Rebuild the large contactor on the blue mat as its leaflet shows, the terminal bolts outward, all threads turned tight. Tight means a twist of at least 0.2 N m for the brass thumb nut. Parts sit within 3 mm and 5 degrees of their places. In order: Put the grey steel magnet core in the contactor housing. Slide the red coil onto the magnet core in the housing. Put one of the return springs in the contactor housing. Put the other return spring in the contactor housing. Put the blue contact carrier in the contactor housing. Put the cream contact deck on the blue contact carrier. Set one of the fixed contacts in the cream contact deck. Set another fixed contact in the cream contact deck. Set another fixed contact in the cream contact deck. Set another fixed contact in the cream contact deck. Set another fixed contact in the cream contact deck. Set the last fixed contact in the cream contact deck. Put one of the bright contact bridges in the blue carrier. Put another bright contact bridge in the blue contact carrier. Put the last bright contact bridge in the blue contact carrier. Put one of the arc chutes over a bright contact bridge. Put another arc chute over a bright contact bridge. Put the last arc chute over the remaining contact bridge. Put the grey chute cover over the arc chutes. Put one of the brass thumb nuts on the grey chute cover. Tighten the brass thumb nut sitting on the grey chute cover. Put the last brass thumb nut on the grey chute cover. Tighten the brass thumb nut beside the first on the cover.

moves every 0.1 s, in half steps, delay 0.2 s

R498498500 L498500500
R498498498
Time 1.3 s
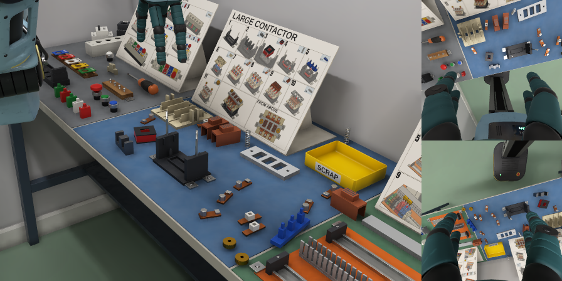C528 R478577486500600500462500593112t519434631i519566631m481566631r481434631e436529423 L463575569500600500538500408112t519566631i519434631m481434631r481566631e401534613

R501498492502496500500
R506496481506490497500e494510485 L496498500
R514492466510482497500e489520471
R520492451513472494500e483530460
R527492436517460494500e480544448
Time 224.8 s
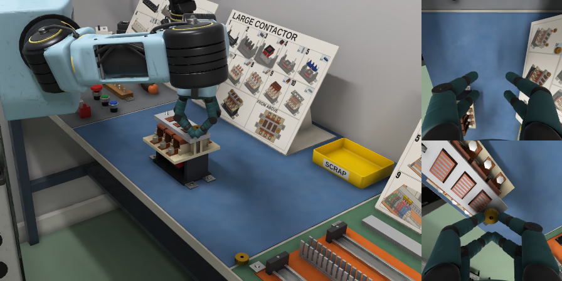C528 R493635518497600492595500469017t518483630i519516630m481505627r481495627e494568447 L482630591500600500580500560045t519531631i519470631m481470631r481530631e426547636

R484498520500664500500
R488498522500664500500
R493498523500664500500e498492500
R499498524502664498500e498490500
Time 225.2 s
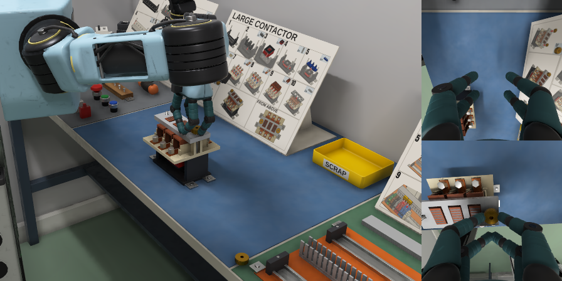C528 R490635520492600496537500407017t518483630i519516631m481505627r481495627e494567447 L482630591500600500580500560045t519531631i519470631m481470631r481530631e426547636

R503498524500664498500e498486500
R509498521502664498500e496486500
R514498518502664500500t500524489i500464477e496486502
R518498516502664500500
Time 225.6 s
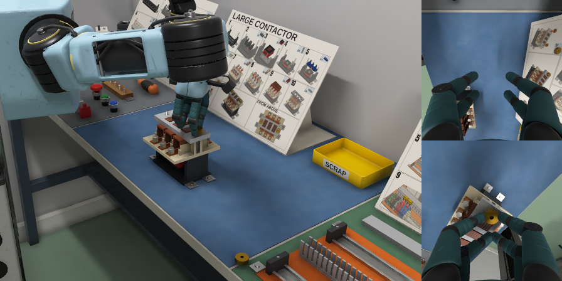C528 R490636524493600504452500412017t518483630i519517631m481505627r481495627e494565447 L482630591500600500580500560045t519531631i519470631m481470631r481530631e426547636

R520498512502664500500
R523498505500664498500
R522498501500664498500e497482506
R522498495500664498500e497480506
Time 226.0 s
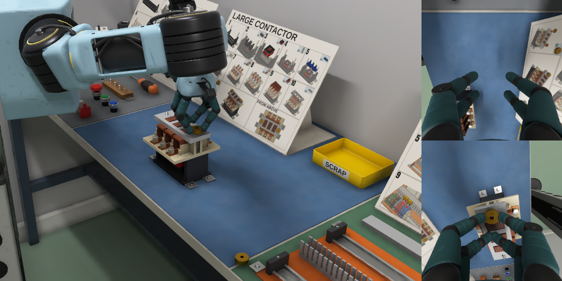C528 R493636526498600508402500482017t518483630i519517631m481505627r481495627e493563447 L482630591500600500580500560045t519531631i519470631m481470631r481530631e426547636

R521498491500664500500e497482506
R518498486502664500500e497484506
R514498484500656500500e497482506
R509498487500616498500
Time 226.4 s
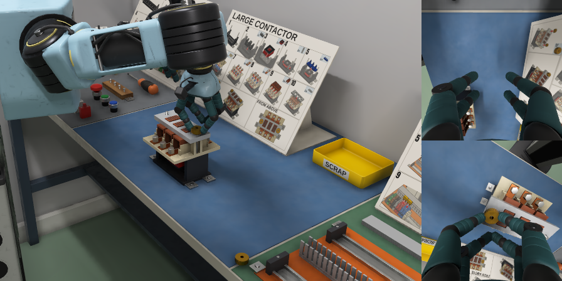C528 R497636526505600507423500564017t518483630i519517631m481505627r481495627e493561448 L482630591500600500580500560045t519531631i519470631m481470631r481530631e426547636

hold
hold
R500498498500510500500
hold
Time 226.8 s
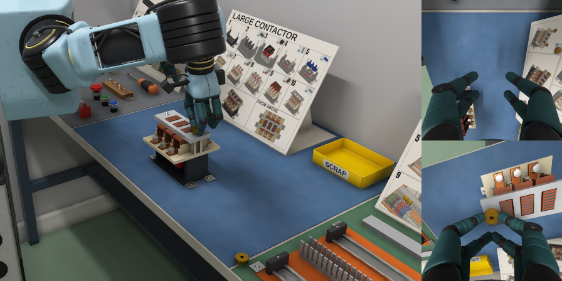C528 R498636524508600503463500593017t518483630i519517631m481505627r481495627e492559449 L482630591500600500580500560045t519531631i519470631m481470631r481530631e426547636

hold
R498496500500498500500t501518492i499471485m500480488r500520488
R498496502500488500500t500506498i500489496m500493497r500507497
R495496507500446500500t500499500i500501500m500501500r500499500
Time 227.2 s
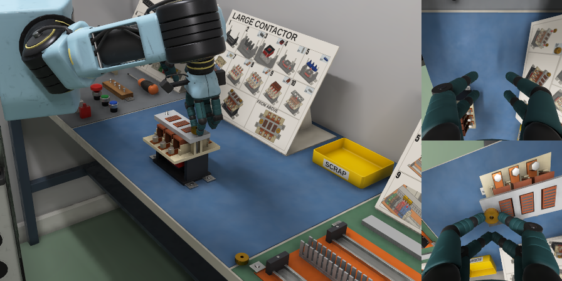C528 R498636524508600503464500593017t518483630i519517631m481505627r481495627e492559449 L482630591500600500580500560045t519531631i519470631m481470631r481530631e426547636

R489496511500400500500t499497500i500503500m500503500r500497500
R484496514500364500500t500495500i500505500m500505500r500495500
R479498513500346500500t500494500i500505500m500511502r500488502e504514498
R477498509500338500500t500494501i500505500m500513503r500487503e504514498
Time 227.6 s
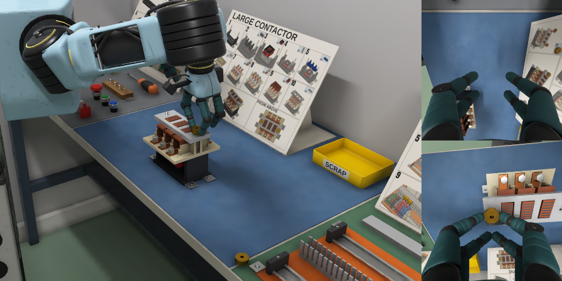C528 R497635525506600506430500571025t518479630i519520631m481508627r481492628e493560448 L482630591500600500580500560045t519531631i519470631m481470631r481530631e426547636

R474498505500336500500t500499501i500502500m500511503r500489503e504512498
R474500499500336500500m500508502r500493502e504514498
R475500495500334500500r500496501e504516498
R477500491500334500500e504514498
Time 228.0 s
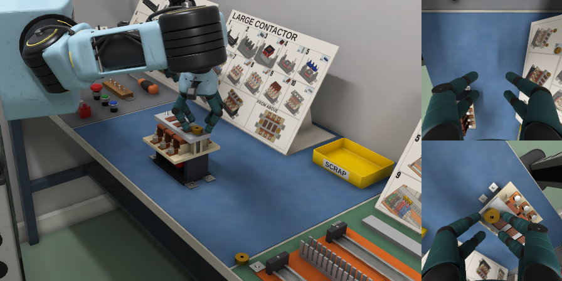C528 R494635526499600508400500493032t518476631i519524631m481521630r481480631e493562447 L482630591500600500580500560045t519531631i519470631m481470631r481530631e426547636

R478498486500334500500r500498500e504514500
R484498482500336500500e504514500
R487498477500336500500m500501500e504514500
R491500477500336502500e504512500
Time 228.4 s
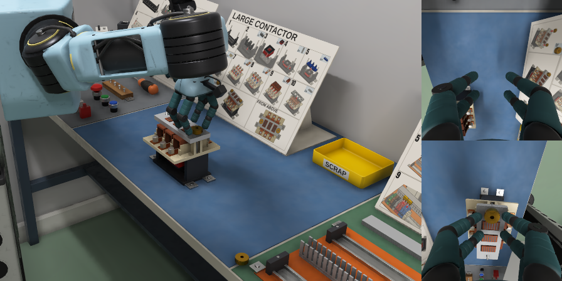C528 R491635525493600505443500418032t518476631i519524631m481523631r481477631e494565447 L482630591500600500580500560045t519531631i519470631m481470631r481530631e426547636

R497500476500334502500e504512502
R501500476500334500500e502508502
R507498477500334500500e502508502
R512498480500336500500e502506502
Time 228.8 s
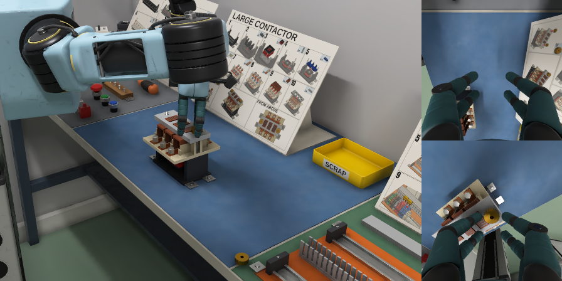C528 R490635521492600498528500404032t518476631i519524631m481523631r481477631e494566447 L482630591500600500580500560045t519531631i519470631m481470631r481530631e426547636

R516498484498336500500e502504502
R519500488498336500500e503504506
R521500493500334500500e502508500
R522498497500334500500e500504500
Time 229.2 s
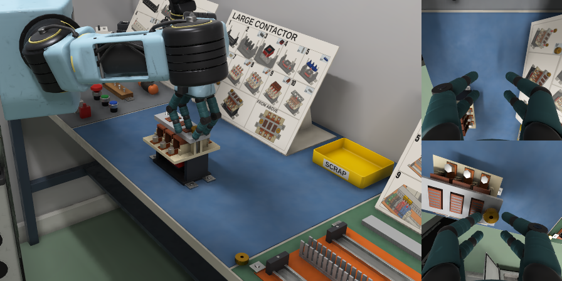C528 R493635518497600492592500460032t518476631i519524631m481524631r481477631e494567447 L482630591500600500580500560045t519531631i519470631m481470631r481530631e426547636

R521498504500334500500
R519500508500336500500
R518502514498336500500
R514502518500336500500e502506502
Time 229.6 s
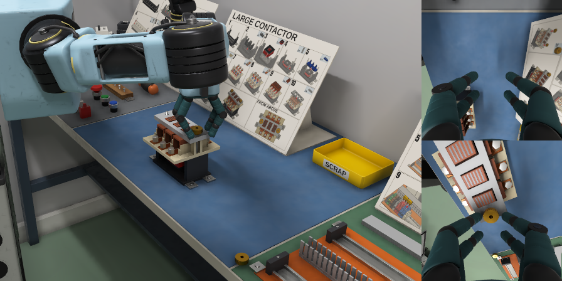C528 R496635518504600493588500547032t518476631i519524631m481524631r481477631e494568447 L482630591500600500580500560045t519531631i519470631m481470631r481530631e426547636

R510502519500342500500e502506498
R504500514500384500500
R501498508500432498500
hold
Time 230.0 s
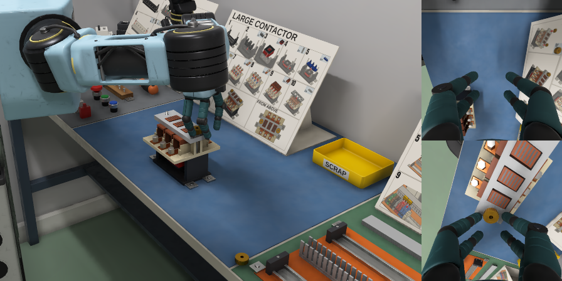C528 R499635521508600498526500597032t518476631i519524631m481524631r481477631e494569446 L482630591500600500580500560045t519531631i519470631m481470631r481530631e426547636

hold
hold
hold
R498500500500502500500t500507500i500494500m500494500r500506500
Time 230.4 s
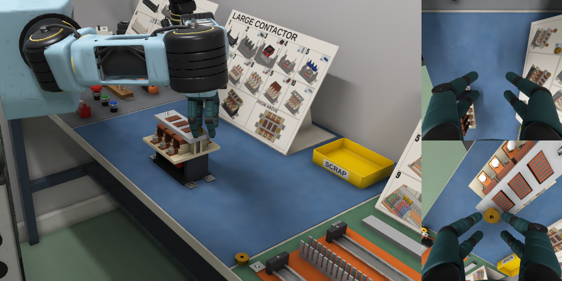C528 R499635521509600499513500599032t518476631i519524631m481524631r481477631e494569446 L482630591500600500580500560045t519531631i519470631m481470631r481530631e426547636

R498502498500504500500t500504499i500496499m500497499r500503499
R498502498500506500500t500511496i500483495m500484495r500516495
R498502498500508500500t500501500i500495500m500496500r500504500
R498500498500508500500t500499501i500502501m500498501r500502501
R498500498500514500500m500500503r500500503
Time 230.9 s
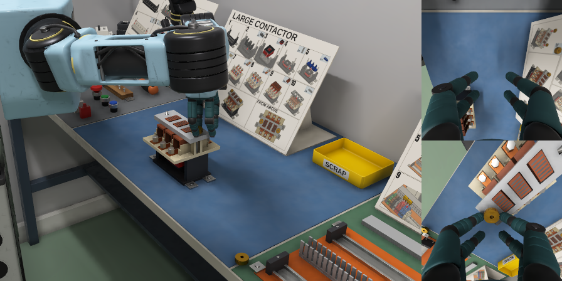C528 R499636521509600499515500599021t518482630i519518630m481515629r481485629e495570446 L482630591500600500580500560045t519531631i519470631m481470631r481530631e426547636

R495500493500552500500m500498501r500502501
R492500487500596500500t500504499i500495499m500497499r500503499e500494504
R488498483500630500500t500515495i500478492m500482492r500518492e500494504
R484498484500646500500t500524489i500466482m500471482r500529482e500494502
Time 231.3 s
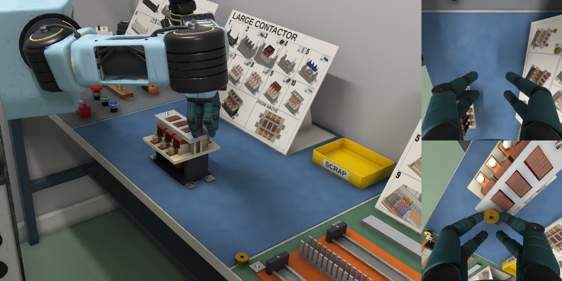C528 R499636521508600497530500595024t518480632i519520631m481514631r481486631e495569447 L482630591500600500580500560045t519531631i519470631m481470631r481530631e426547636

R480498486500654500500t501526486i500463477m500469479r500531479e500496502
R477498491500656500500t501525487i500464478m500475483r500525483e500496500
R475498495500658500500t500525488i500463478m500475483r500525483e500496502
R476498501500658500500e500496502
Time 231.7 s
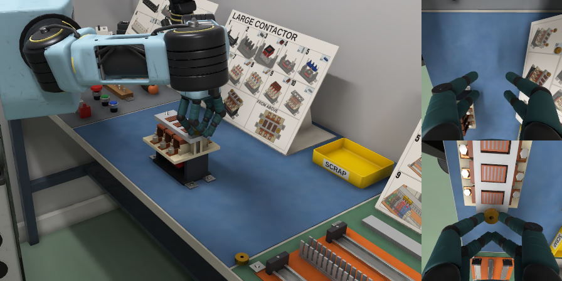C528 R496636518504600492588500548017t518483630i519517631m481505627r481495627e494569447 L482630591500600500580500560045t519531631i519470631m481470631r481530631e426547636

R476498505500658500500t500525487i500463477e498492504
R477498509500656500500
R479498513500656500500
R484498518500658500500
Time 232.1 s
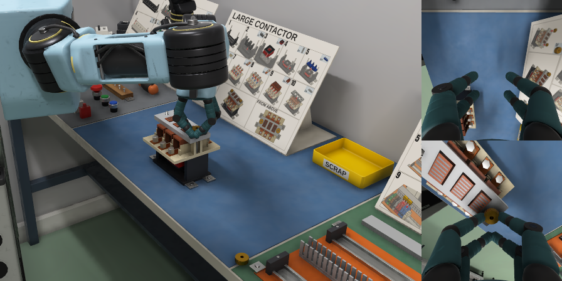C528 R493636518497600492594500466017t518483630i519517631m481505627r481495627e494568447 L482630591500600500580500560045t519531631i519470631m481470631r481530631e426547636

R488498520500658500500
R493498523500658500500e500494502
R497498523500658500500e498488500
R503498522500658500500e498488500
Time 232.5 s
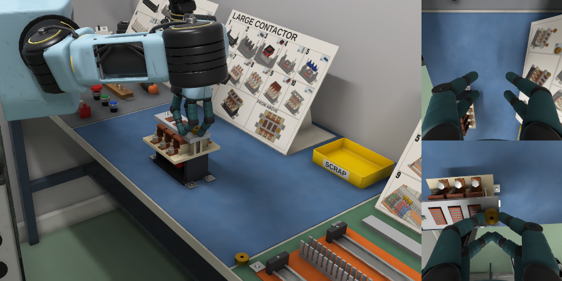C528 R490636520492600497537500407017t518483630i519517631m481505627r481495627e494568447 L482630591500600500580500560045t519531631i519470631m481470631r481530631e426547636

R507498521500658500500e496486500
R510498519500658498500
R514498516500656498500
R518498512500650498500
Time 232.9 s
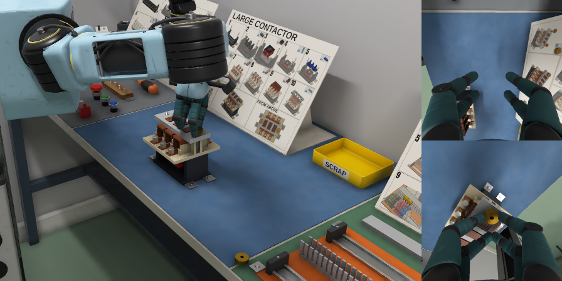C528 R490636524492600503455499411017t518484630i519517631m481505627r481495627e494565447 L482630592500600500580500560045t519531631i519470631m481470631r481530631e426547636

R513496509502610498500
R508496503502566498500
hold
hold
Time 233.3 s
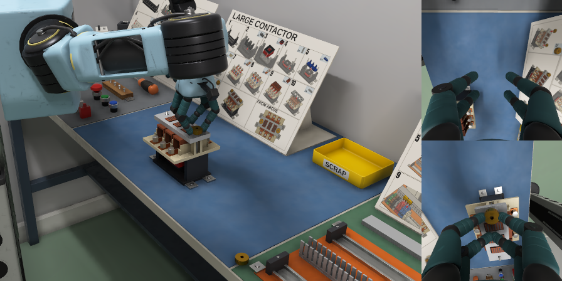C528 R492636526497600508407500464017t518484630i519517631m481505627r481495627e494565447 L482630592500600500580500560045t519531631i519470631m481470631r481530631e426547636

R500498498500502500500
hold
hold
R506498499500542500500
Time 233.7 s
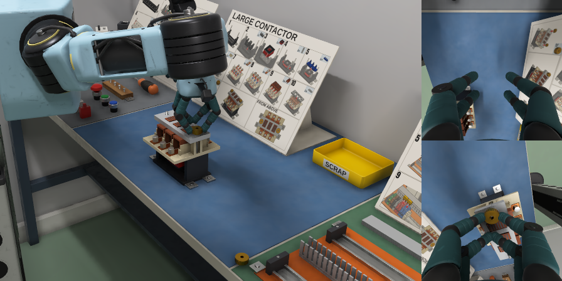C528 R493636526497600509404500471017t519484630i519517631m481505627r481495627e493565447 L482630591500600500580500560045t519531631i519470631m481470631r481530631e426547636

R512498499500584498500e498486504
R516498498500620498500e496480504
R517498494500634498500
R517498490500640500500
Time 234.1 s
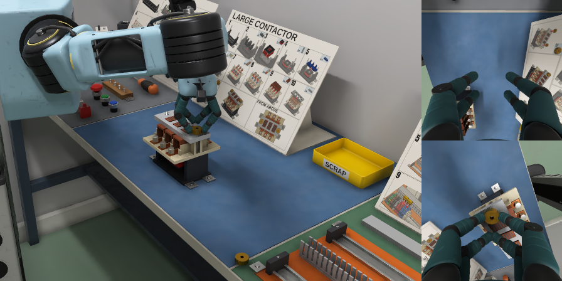C528 R494636527500600509400500503017t519484630i519517631m481505627r481495627e493563447 L482630591500600500580500560045t519531631i519470631m481470631r481530631e426547636

R516496486500642500500
R514496482500642500500
R510498483500636500500e499484508
R506498485498600500500
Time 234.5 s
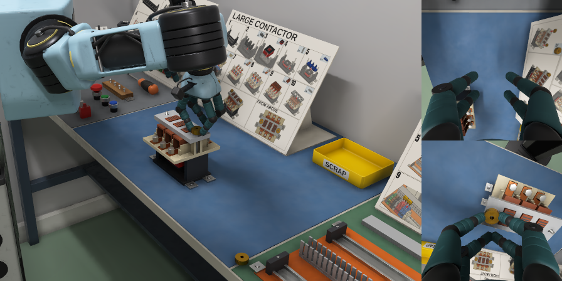C528 R497636525506600507430500571017t519484630i519517631m481505627r481495627e493562447 L482630592500600500580500560045t519531631i519470631m481470631r481530631e426547636

R501496490498560500500
hold
hold
hold
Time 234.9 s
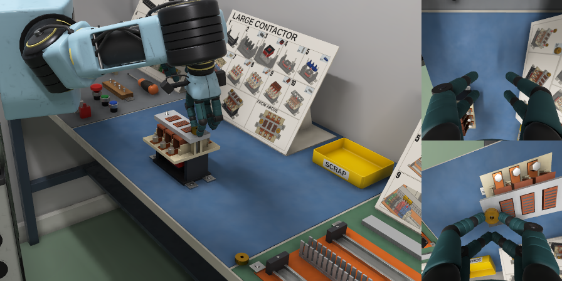C528 R499636524508600503465500594017t519484630i519517631m481505627r481495627e493560448 L482630591500600500580500560045t519531631i519470631m481470631r481530631e426547636

Rt500524488i501462476
Rt500519492i501470484m500480488r500520488
R496496498500496500500t500507498i500489496m500493497r500507497
R496494500500488500500t500499500i500501500m500501500r500499500
R493494505500448500500t500497500i500503500m500503500r500497500
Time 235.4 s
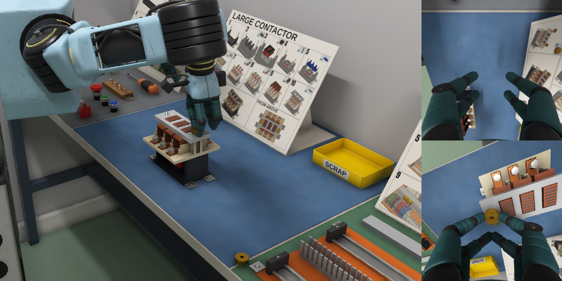C528 R499636523508600503467500595018t518483630i519517631m481505627r481495627e493560448 L482630591500600500580500560045t519531631i519470631m481470631r481530631e426547636

R489494511500406500500t500495500i500505500m500505500r500495500
R486496514500372500500t500493500i500506500m500511502r500488502
R484498514500356500500t500496500m500513503r500487503e502510500
R479500513500350500500t500499500i500501500m500511503r500489503
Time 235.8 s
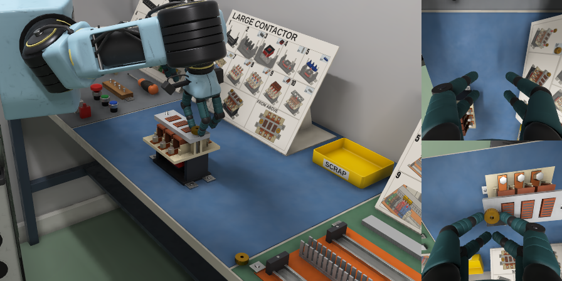C528 R497635525506600506434500575028t518478631i519522631m481511628r481489628e493561448 L482630591500600500580500560045t519531631i519470631m481470631r481530631e426547636

R477500509500346500500m500508502r500493502
R476498503502346500500i500499500r500496501
R475498497500346500500r500497500
R477498493500346500500r500498500e504512498
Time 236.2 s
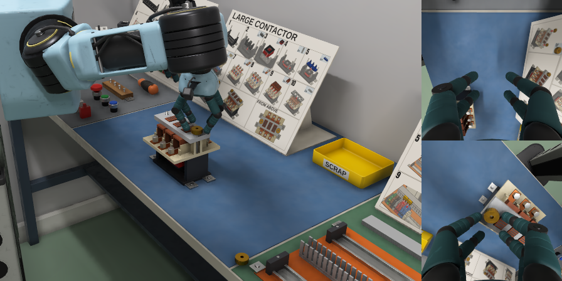C528 R494635526500600508400500504031t518477631i519524631m481522631r481479631e493563447 L482630591500600500580500560045t519531631i519470631m481470631r481530631e426547636

R478500488500346500500m500501500e504512502
R480500486500346500500e504512500
R484500482500346500500e502508500
R487500479500346502500
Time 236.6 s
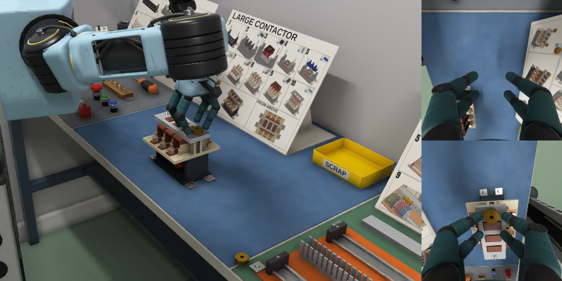C528 R491635525494600506430500429031t518477631i519524631m481523631r481477631e494565447 L482630591500600500580500560045t519531631i519470631m481470631r481530631e426547636

R491498479500346502500
R497498478500346502500
R501500478500344500500e502506504
R508500479500346500500
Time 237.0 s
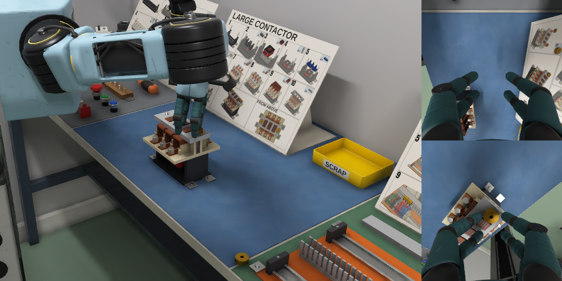C528 R490635522491600499505500400031t518477631i519524631m481523631r481477631e494567447 L482630591500600500580500560045t519531631i519470631m481470631r481530631e426547636

R510500481500346500500
R512498484500346500500
R516498486500346500500e502506500
R519498492500346500500e502504500
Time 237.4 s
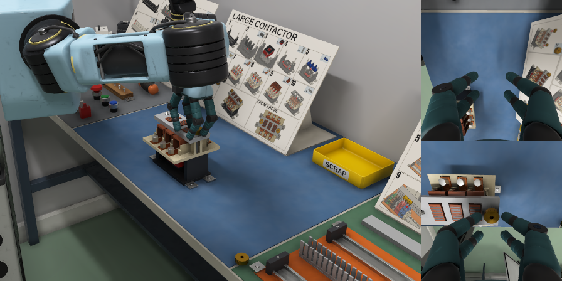C528 R491635519495600493577500436031t518477631i519524631m481523631r481477631e494568447 L482630591500600500580500560045t519531631i519470631m481470631r481530631e426547636

R520500496500346500500e500498502
R520500502500346500500
R519500506500346500500
R517500510500346500500
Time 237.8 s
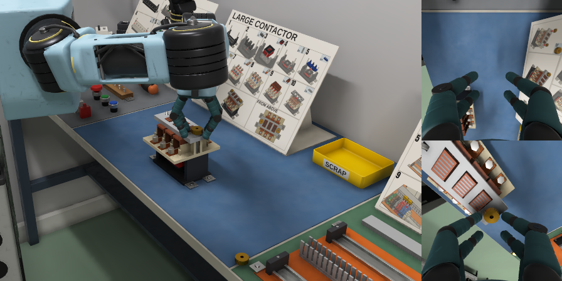C528 R495635518501600492599500514031t518477631i519524631m481523631r481477631e494568447 L482630591500600500580500560045t519531631i519470631m481470631r481530631e426547636

R516504512500346500500
R512504517500346500500e502506500
R508502517500352498500e500500502
R504500514500392498500
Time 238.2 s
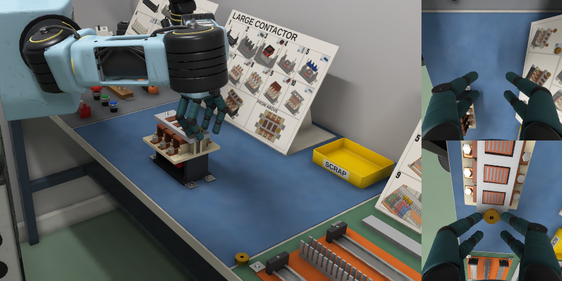C528 R498636520507600495557500582031t518477631i519524631m481523631r481477631e494570446 L482630591500600500580500560045t519531631i519470631m481470631r481530631e426547636

R501498508500436498500
hold
hold
R498500500
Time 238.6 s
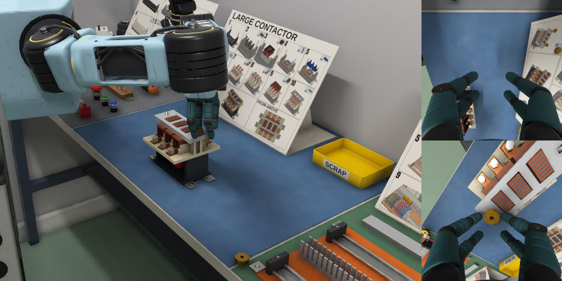C528 R499636521509600499513500599031t518477631i519524631m481523631r481477631e494569446 L482630591500600500580500560045t519531631i519470631m481470631r481530631e426547636

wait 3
R498500498500502500500t500511500i500488500m500488500r500511500
R498500498500504500500
R498500498498506500500t500508500i500490500m500492500r500508500
R496502498498506500500t500504497i500489496m500495497r500505497
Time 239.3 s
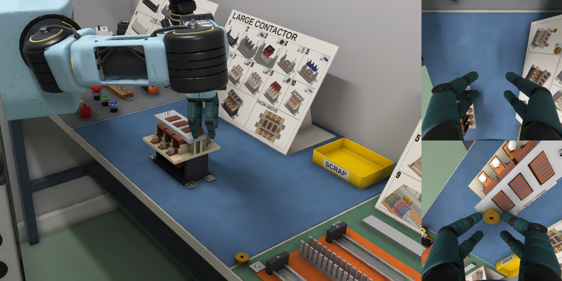C528 R499636522509600499513500599026t518480631i519522632m481519631r481481631e494569446 L482630591500600500580500560045t519531631i519470631m481470631r481530631e426547636

R496502498498508500500t500513493i500476488m500484491r500516491
R496502496498514500500t500521488i500464479m500473482r500527483
R493502491498550500500t500523488i500463478m500474483r500526483
R490498487500592500500t500523490i500467482m500480488r500520488
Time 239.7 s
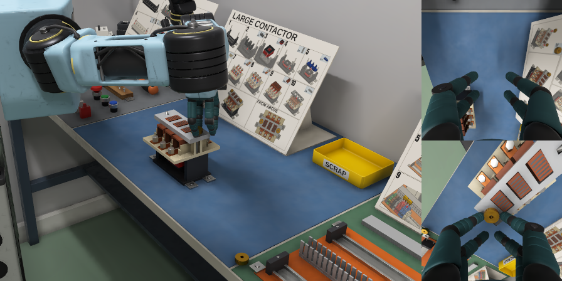C528 R499636521509600499517500599019t519482630i519517630m481506627r481493627e494569446 L482630591500600500580500560045t519531631i519470631m481470631r481530631e426547636

R486498484500626500500t500523490i500466481m500479487r500521487
R482498484500642500500t500524489i500464479m500478486r500522486e500494504
R480498486500650500500e500492504
R477498489500652500500e500494502
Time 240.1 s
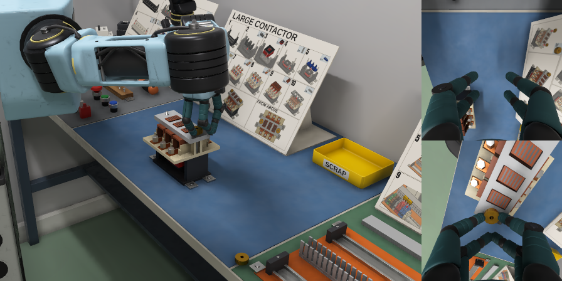C528 R498636519507600495559500580018t518483630i519517630m481505626r481495626e494570446 L482630591500600500580500560045t519531631i519470631m481470631r481530631e426547636

R475498493500652500500e500498502
R476498499500652500500e500496504
R476498503498652500500e501494506
R477498507498652500500
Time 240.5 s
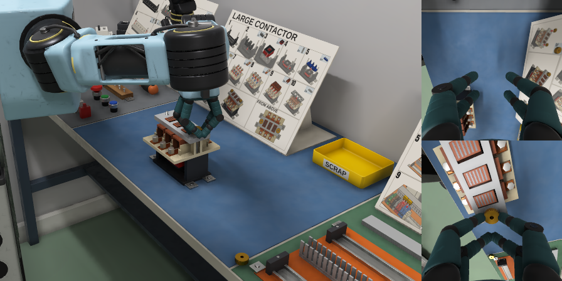C528 R495636517501600492599500512018t518483630i519517630m481505626r481495626e494569447 L482630591500600500580500560045t519531631i519470631m481470631r481530631e426547636

R479498511500652500500
R482498514500652500500
R484498518500652500500e500496500
R488498520500652500500e498490502
